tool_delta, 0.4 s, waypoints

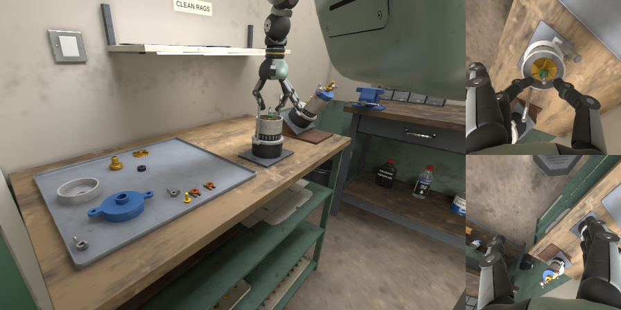R 394 -19 608, 0 100 0, -100 0 -1, 126, tips 0 -75 145, 23 74 147, 0 74 147, -23 74 147. L 128 160 774, 0 100 -1, -97 0 26, 31, tips 0 26 145, 23 -94 137, 0 -23 147, -23 -93 137. Base. Camera 343, 1 40 92, 100 -2 0

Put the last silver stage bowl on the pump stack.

R501499500500500500500 L537538439500500497535t500519500i500491493m500481500r500491493 B500500500
